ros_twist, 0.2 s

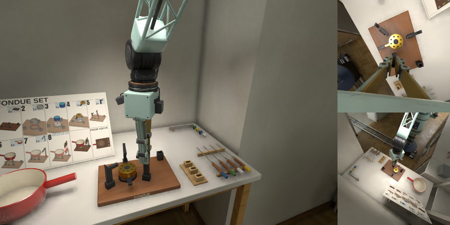R 998 87 836, 0 0 -100, 84 -54 0, 9. Camera 462 223 1200, 87 -36 -34, -37 -93 3

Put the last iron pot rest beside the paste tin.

twist: {linear: {x: 0.003, y: 0.001, z: -0.026}, angular: {x: 0.00, y: 0.00, z: 0.00}}
gripper: {position: 0.000}
